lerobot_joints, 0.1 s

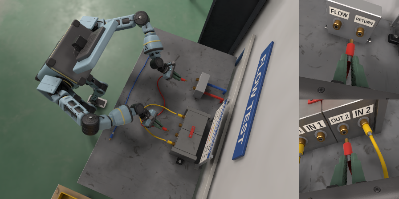R joints 140 26 -121 90 -134 53 93, 732 -169 91, 82 -6 -57, -8 -100 0, 10. L joints 142 32 -123 93 -136 53 93, 726 211 95, 82 9 -56, 11 -99 0, 10. Torso joints 347. Base. Camera 773 -671 1737, -10 37 -93, 93 37 5
{"right_j1.pos": 140.0, "right_j2.pos": 26.2, "right_j3.pos": -121.4, "right_j4.pos": 89.5, "right_j5.pos": -134.1, "right_j6.pos": 53.2, "right_j7.pos": 92.8, "right_grip.pos": 9, "left_j1.pos": 141.6, "left_j2.pos": 31.7, "left_j3.pos": -122.9, "left_j4.pos": 93.1, "left_j5.pos": -135.5, "left_j6.pos": 52.9, "left_j7.pos": 92.7, "left_grip.pos": 9, "t1.pos": 347.3, "forward.pos": 0.0, "left.pos": 0.0, "turn_left.pos": 0.0}

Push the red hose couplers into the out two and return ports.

{"right_j1.pos": 137.8, "right_j2.pos": 25.5, "right_j3.pos": -122.2, "right_j4.pos": 84.8, "right_j5.pos": -134.9, "right_j6.pos": 46.8, "right_j7.pos": 89.9, "right_grip.pos": 0, "left_j1.pos": 138.6, "left_j2.pos": 31.3, "left_j3.pos": -122.6, "left_j4.pos": 87.8, "left_j5.pos": -136.7, "left_j6.pos": 45.7, "left_j7.pos": 88.9, "left_grip.pos": 0, "t1.pos": 346.7, "forward.pos": 0.1, "left.pos": -0.1, "turn_left.pos": 0.0}
